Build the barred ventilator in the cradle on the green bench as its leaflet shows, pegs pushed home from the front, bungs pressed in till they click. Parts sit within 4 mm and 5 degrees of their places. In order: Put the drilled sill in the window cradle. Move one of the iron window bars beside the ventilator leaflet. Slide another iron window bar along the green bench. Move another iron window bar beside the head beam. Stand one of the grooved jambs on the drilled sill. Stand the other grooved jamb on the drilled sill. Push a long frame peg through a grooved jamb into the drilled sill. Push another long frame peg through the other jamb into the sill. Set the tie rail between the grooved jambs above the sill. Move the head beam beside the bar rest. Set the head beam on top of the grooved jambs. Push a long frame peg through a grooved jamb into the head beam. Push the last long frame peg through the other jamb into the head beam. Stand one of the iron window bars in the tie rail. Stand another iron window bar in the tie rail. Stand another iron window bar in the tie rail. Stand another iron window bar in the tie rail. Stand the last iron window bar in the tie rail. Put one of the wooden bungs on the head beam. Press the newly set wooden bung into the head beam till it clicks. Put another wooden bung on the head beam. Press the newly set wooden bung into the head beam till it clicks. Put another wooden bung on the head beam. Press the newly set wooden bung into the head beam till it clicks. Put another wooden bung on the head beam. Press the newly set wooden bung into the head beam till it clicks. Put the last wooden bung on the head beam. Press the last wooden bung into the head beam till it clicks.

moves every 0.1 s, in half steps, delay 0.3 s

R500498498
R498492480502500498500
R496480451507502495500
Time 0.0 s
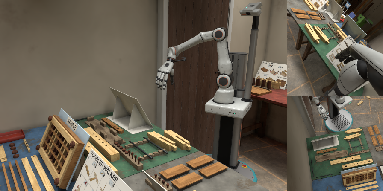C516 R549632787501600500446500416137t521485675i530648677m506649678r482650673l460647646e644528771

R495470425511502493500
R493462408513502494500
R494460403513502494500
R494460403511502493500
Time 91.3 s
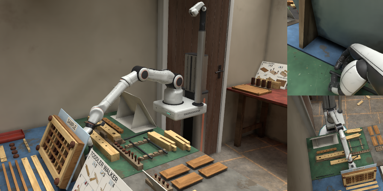C516 R408702609513597478416499446005t525548655i525586657m509561605r486557594l470555585e493590704

R502506502
R502498502
Rt499499500
hold
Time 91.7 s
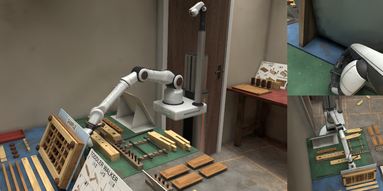C516 R408704609513597477416499446005t525548655i525586657m509561605r486557594l470555585e492591704

hold
Ri500500499
hold
Rt500504501i500495500
Rt500505500
R502500502i500495500
Rt500499500i501495500
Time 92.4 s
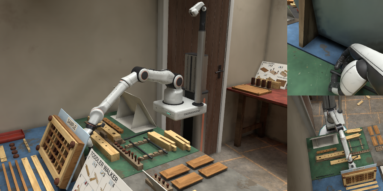C516 R408704609513597477416499446004t524548654i525585657m509561605r486557594l470555585e493591704

Ri501495500
Rt500499500i500499499
Rt500504498i500498497m500500498r500500498l500500498
R502502502t501507497i501495496m500499495r500500496l501500496
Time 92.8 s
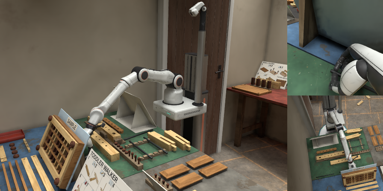C516 R408704609513597477416499446000t524551654i526580657m509561605r486557594l470555585e493591704

Rt501507497i501494497r500500496l501501496
Rt501507498i501494498m500500495r500500496l501501496
Rm500500495r500500496l501501496
Rm500500496r500501496
Rt501507497i501494497m500500496r500501496l500501497
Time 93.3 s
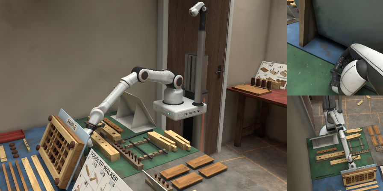C516 R408704609513597478416499446000t525552653i526578655m509561601r486557590l470556581e493591704

Rm500500496r500501496l500501497
Rm500500496r500501496l500501497
R504498498m500501497r500501497l500501497
R518494488500496500500
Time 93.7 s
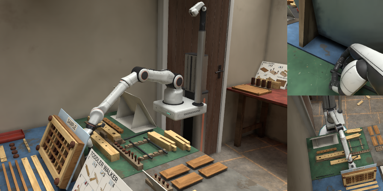C516 R408704609513597477416499446000t525552653i526578656m509561595r486558585l470557576e492591704

R537490474500494500500m500502498r499502498l500501499
R560490457500490500500
R573492444500488500500
R576496435500490500500t501506498i501495498m500501499r500502499
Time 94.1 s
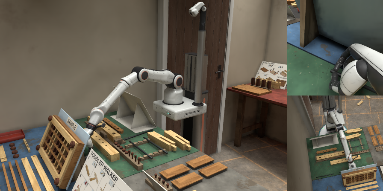C516 R410704608513597478417499445000t525552653i526578656m510562591r486559581l469559573e493591703

R577496429500494500500
R573496426500496500500i501494498r500501499
R572494422t501507497i501493497
R566496419
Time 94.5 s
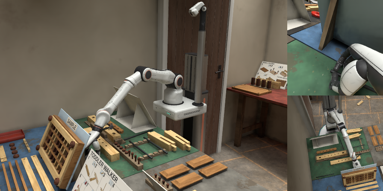C516 R424704596515597479421499439000t525553654i526578656m510564589r485561580l469559572e499589698

R560496421500502500500t501508497i502492497
R549498427498504500500
R538498440498504502500
R527500457498504502500
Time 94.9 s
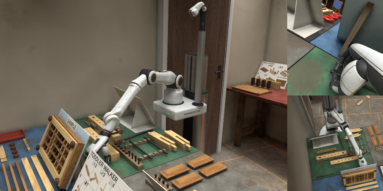C516 R440704579516597480422499437000t525553654i526578656m510564589r486561579l469559572e506593690

R520500470
R510500487
hold
hold
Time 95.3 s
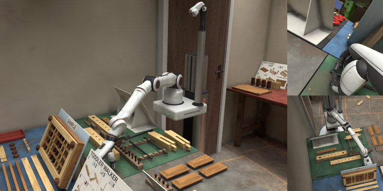C516 R448704565515597479420499440000t525553655i527578657m510564589r486561579l469559572e512603684

R502500502500500500500i501494496
R502502502t500503498i500497498
Rt500499500i500500501
Ri500501500
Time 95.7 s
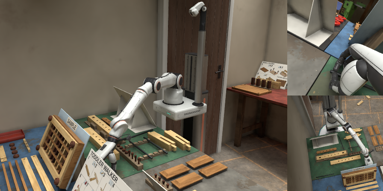C516 R449704563515597479420499440000t525553655i527578657m510564589r486561579l469559572e513605684

Rt500498500i500502500
R502496504t500497500i500502500
R500466504t500496500i500504500
R495432509t500495501i499507500m500498507r500497504l501498505
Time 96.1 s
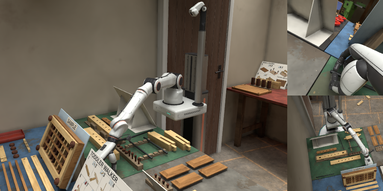C516 R449704563515597479420499440000t525552654i527579657m510564589r486561579l469559572e513606683

R480422536504500500500t500498500m500497510r500498505l500498504
R466440566508500501500i499502500m499498511r500497509l501497508
R455462587510498501500t500501500m499500508r500499506l500499505
R450480597512498501500m500501506r500500505l500500504
